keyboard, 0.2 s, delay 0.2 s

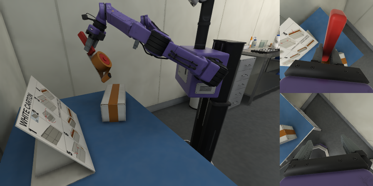R -35 149 1252, -35 94 3, 9 0 100, 94. L -277 113 814, -51 86 0, 32 19 93, 26. Base. Camera 473, 1 42 91, 100 -1 0

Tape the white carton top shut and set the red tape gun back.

L> a1 s1 x26 B 27 1 5.3
